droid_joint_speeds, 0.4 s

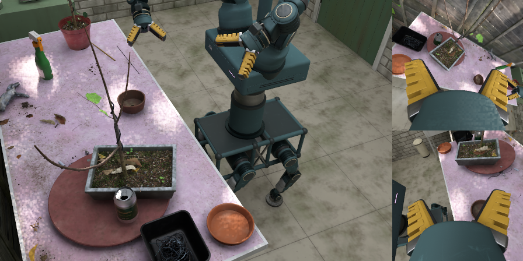R joints -9 29 -14 123 66 50 39, 477 -47 292, 9 84 -54, 99 -12 -3, 87. L joints 36 -25 -8 137 66 30 96, 370 402 463, 86 -4 -51, 16 -93 34, 87. Torso joints 133. Camera 813 1239 1086, -28 -67 -69, -93 38 1

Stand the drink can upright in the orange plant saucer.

[0.00, 0.00, 0.00, 0.00, 0.00, 0.00, 0.00, 0.00, -0.14, 0.63, 0.04, -0.26, 0.20, -0.35, -0.32, 0.00, 0.000]
